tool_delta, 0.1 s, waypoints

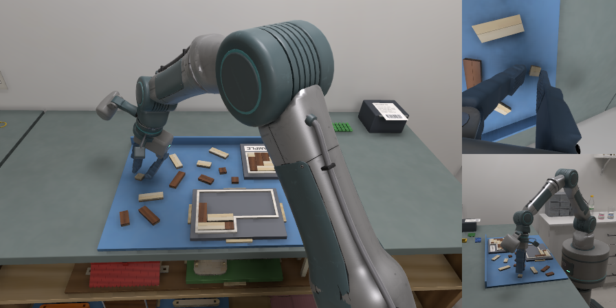R -226 552 640, -31 94 11, -89 -33 31, 24. Base. Camera 597, 2 61 79, 100 -4 0

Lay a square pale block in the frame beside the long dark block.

R498502502499500499500 B500499500
